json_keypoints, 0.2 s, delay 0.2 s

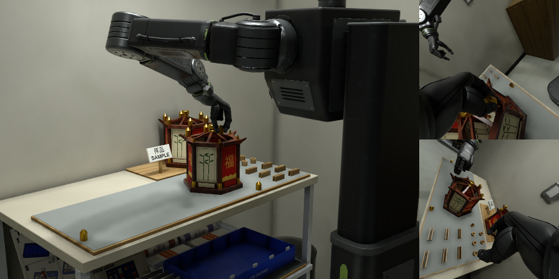R 545 -319 284, 0 0 -100, 51 86 0, 22, tips 12 16 104, 12 63 106, 5 36 62, -8 34 55, -18 33 50. L 449 14 216, 0 0 -100, 0 100 0, 12, tips 12 -31 104, 17 -55 105, 3 -55 105, -8 -34 56, -18 -33 50. Base. Camera -704 883 507, 79 -57 -22, -58 -81 0
{"right": {"points": [545.7, -318.7, 404.3, 534.5, -336.6, 284.3, 555.8, -300.8, 284.3], "thumb": [12.0, 15.7, 104.3], "index": [12.4, 63.4, 105.6], "middle": [4.9, 36.4, 62.1], "ring": [-7.9, 34.0, 55.2], "little": [-18.1, 33.0, 50.4]}, "left": {"points": [448.5, 14.2, 335.8, 448.6, 29.9, 215.8, 448.6, -2.0, 215.8], "thumb": [12.1, -30.6, 104.2], "index": [17.1, -55.3, 105.4], "middle": [3.0, -54.9, 105.5], "ring": [-8.4, -33.6, 55.8], "little": [-17.8, -32.8, 50.1]}, "base": [0.0, 0.0, 0.000]}

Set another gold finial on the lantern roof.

{"right": {"points": [545.7, -318.6, 404.4, 534.6, -336.4, 284.4, 555.7, -300.9, 284.3], "thumb": [12.2, 15.3, 104.3], "index": [12.1, 62.8, 105.2], "middle": [4.8, 36.4, 61.7], "little": [-18.0, 33.1, 50.4]}, "left": {"points": [448.6, 16.3, 333.4, 448.6, 25.9, 213.4, 448.6, 5.9, 213.4], "thumb": [12.0, -34.1, 103.2], "index": [17.8, -52.9, 105.5], "middle": [3.3, -53.3, 105.4], "ring": [-8.5, -34.1, 55.6], "little": [-17.4, -32.6, 50.3]}, "base": [0.1, 0.0, 0.000]}
